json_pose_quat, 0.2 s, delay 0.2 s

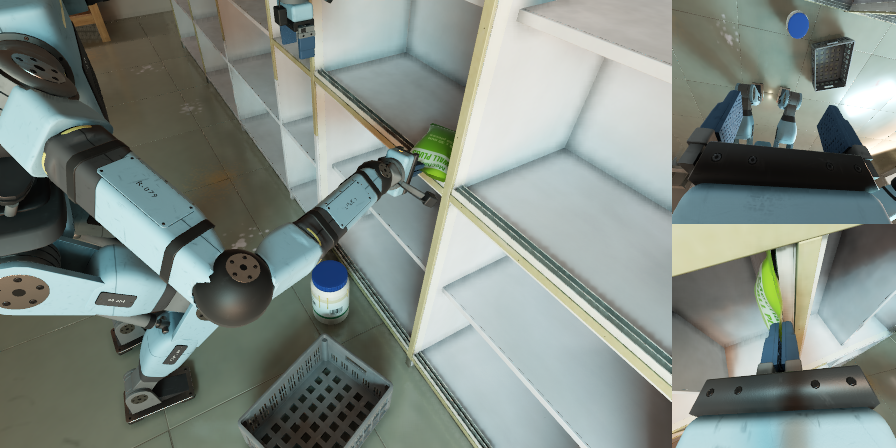R 718 -389 867, 88 32 -34, -32 -11 -94, 2. L 597 -33 1049, 0 0 -100, 0 -100 0, 94. Camera 188 -997 1453, 33 63 -70, 88 -48 -1
{"right": {"position": [0.718, -0.389, 0.867], "rotation": [0.472, -0.670, 0.470, -0.328], "gripper": 0.002}, "left": {"position": [0.597, -0.033, 1.049], "rotation": [0.000, 1.000, 0.000, 0.000], "gripper": 0.094}}

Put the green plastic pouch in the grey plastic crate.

{"right": {"position": [0.683, -0.402, 0.896], "rotation": [0.438, -0.692, 0.486, -0.304], "gripper": 0.000}}
